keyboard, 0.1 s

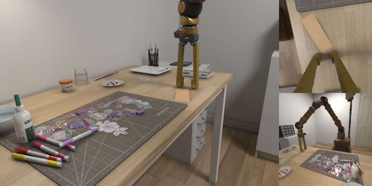R 206 259 869, 0 100 0, -82 0 58, 45. Camera 1030, -1 32 95, 100 4 0

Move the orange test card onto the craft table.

> r8 s1 z20
